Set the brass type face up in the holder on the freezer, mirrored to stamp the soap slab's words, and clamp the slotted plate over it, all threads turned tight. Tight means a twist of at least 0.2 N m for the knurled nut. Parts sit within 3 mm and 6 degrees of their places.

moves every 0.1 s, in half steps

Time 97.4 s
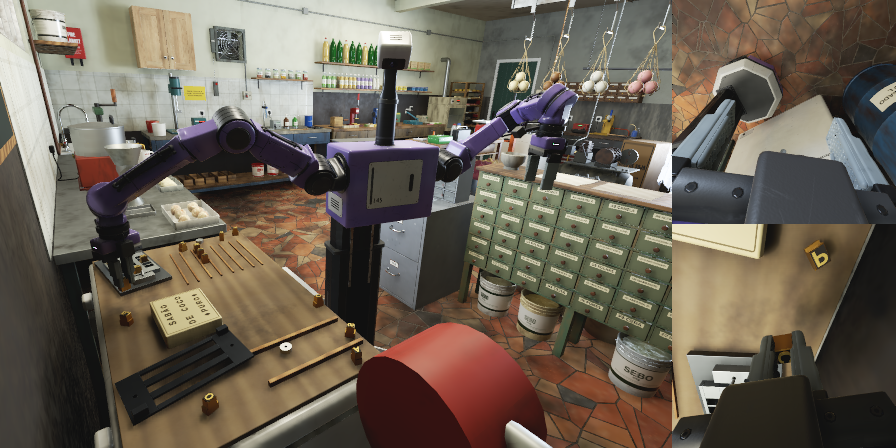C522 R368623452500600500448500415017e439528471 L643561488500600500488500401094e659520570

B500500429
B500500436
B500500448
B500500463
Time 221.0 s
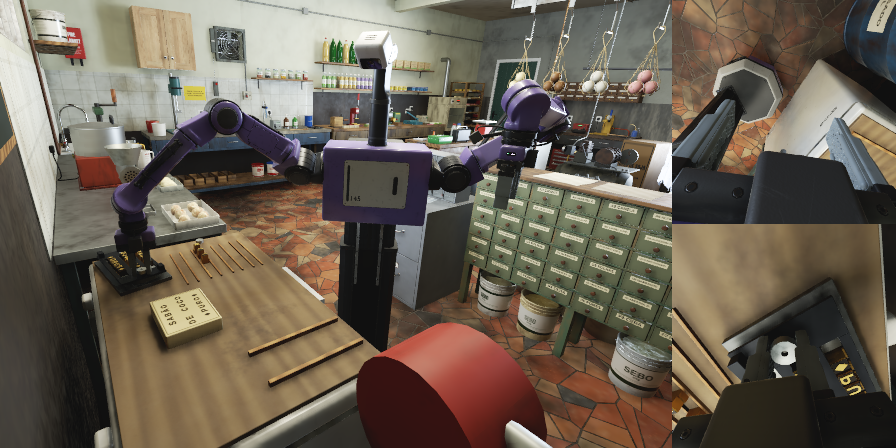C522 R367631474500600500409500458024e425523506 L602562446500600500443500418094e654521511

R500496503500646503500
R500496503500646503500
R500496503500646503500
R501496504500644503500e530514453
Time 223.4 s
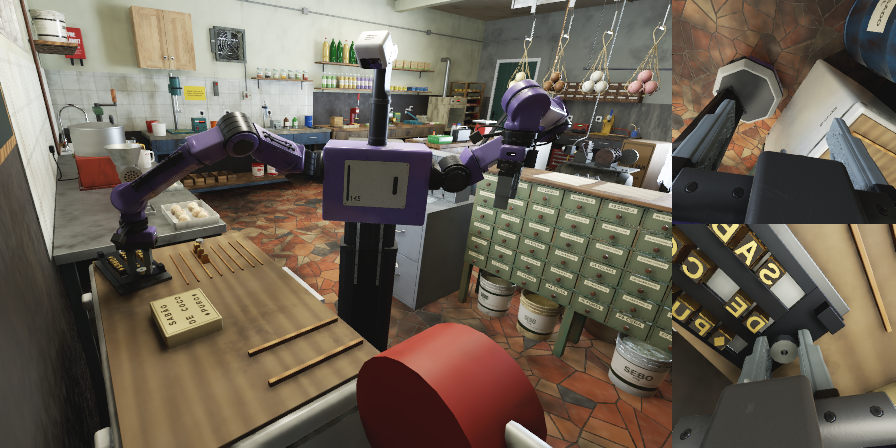C522 R367630475499600501595501531029e439532484 L602562446500600500443500418094e654520511

R500500500502364499500
R500500500502358499500
R500500500502354499500
R500498500502354499500e483482525
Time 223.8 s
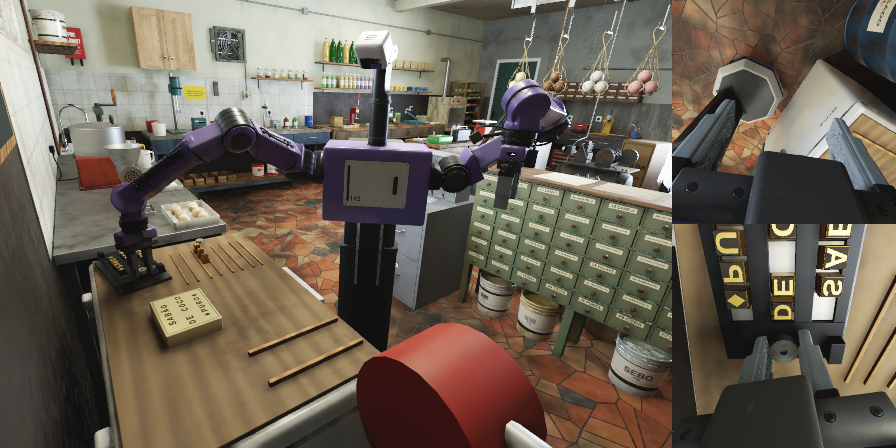C522 R367630475499600501555500583029e437529487 L602562446500600500443500418094e654520511

R500498500502354499500
R500500500502354499500
R500500500502356499500
R500500500502356499500
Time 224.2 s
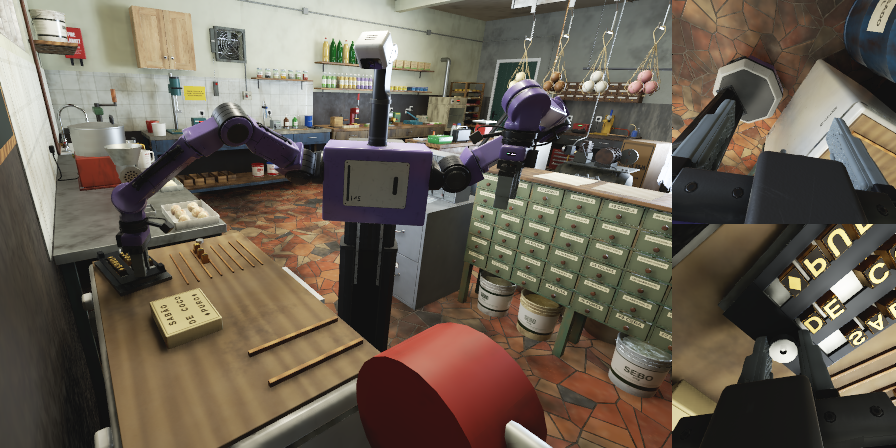C522 R367630475499600501477499597029e434526492 L602562446500600500443500418094e654521511

R500500500502356499500e478484534
R500500500502354499500
R500500500502354499500
R500498500502354499500
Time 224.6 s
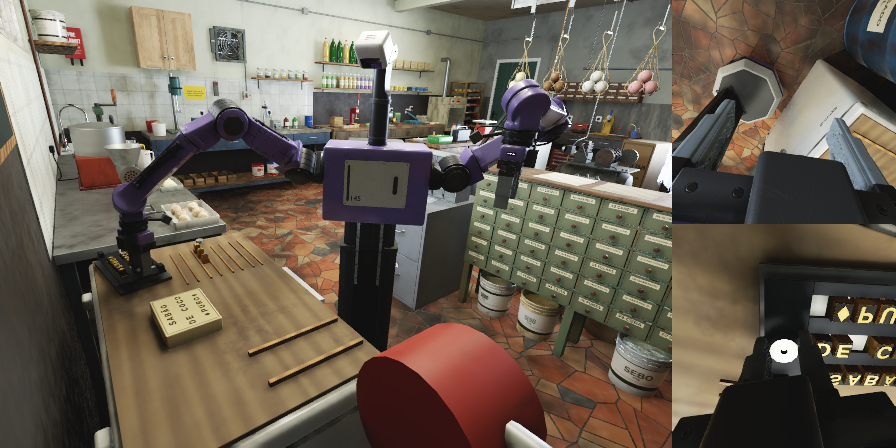C522 R367630475499600501413499550029e430524498 L602562446500600500443500418094e654520511

R500498500502356499500e475490541
R500500500502356499500
R500500500502356499500
R500500500502354499500
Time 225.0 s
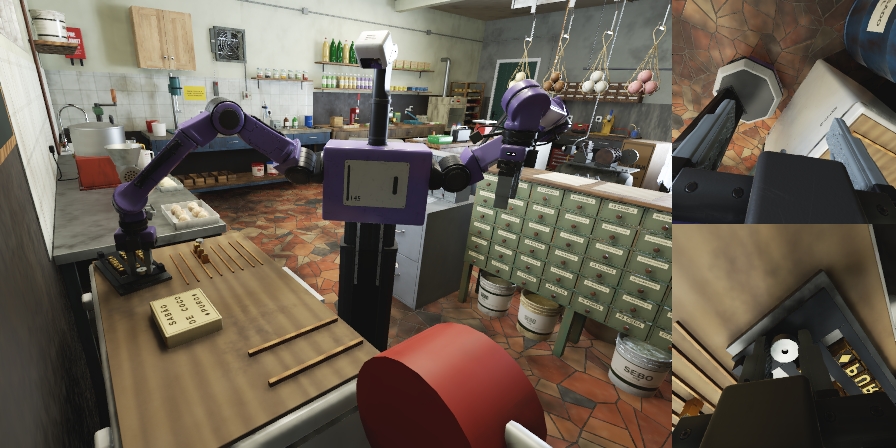C522 R367630475499600501408500462029e425523505 L602562446500600500443500418094e654520511

R500500500502354499500
R500500500502354499500
R500500500500356500500
R500500500500356500500e472508550
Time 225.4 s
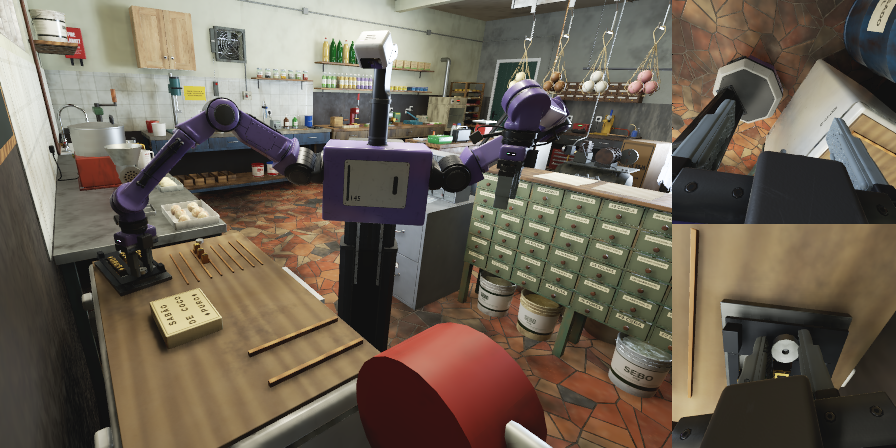C522 R367630475499600501456501410029e420523514 L602562446500600500443500418094e654520511

R502500499502356499500
R500500500502362499500
R500500500502390499500
R500500500500424500500
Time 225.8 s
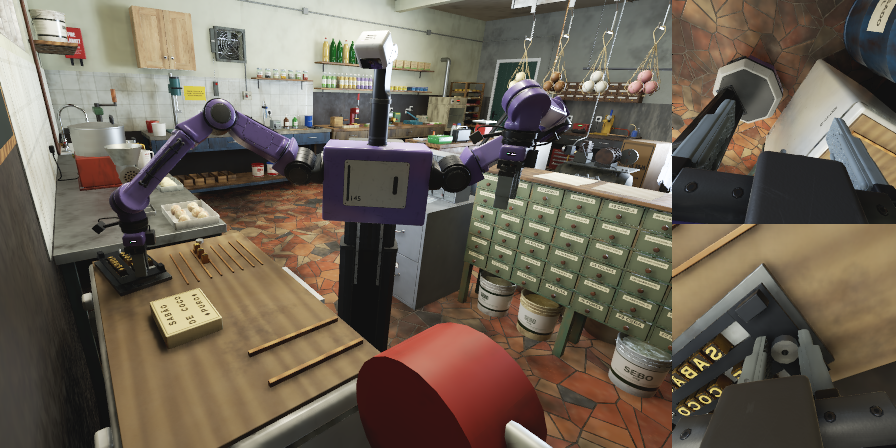C522 R367630474499600501540501409029e416525522 L602562446500600500443500418094e654520511

R500500500500458500500
hold
hold
R500500500500500500471
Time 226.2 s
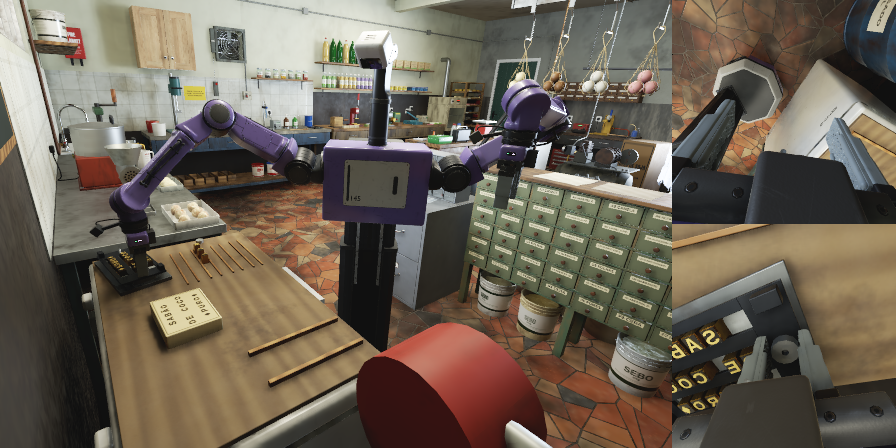C522 R367630474499600501557501418029e414526524 L602562446500600500443500418094e654520511

hold
hold
hold
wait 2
R501500502500526500500
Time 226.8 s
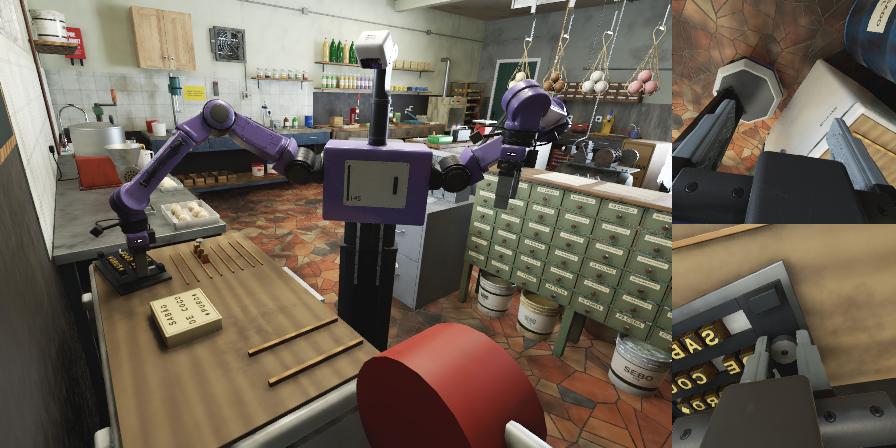C522 R367630474499600501556501417026e414526524 L602562446500600500443500418094e654520511

R501500502500556500500
R501500502500594500500
R501500502498618501500
R501500502498636501500
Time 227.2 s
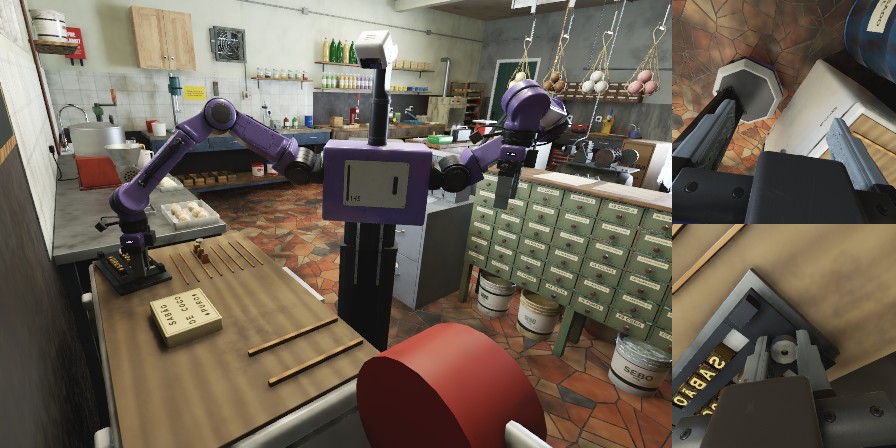C522 R367630474499600500509501400026e417524519 L602562446500600500443500418094e654520511

R500500503498642501500
R500498503498644501500
R500498503498646501500
R500498503498646501500
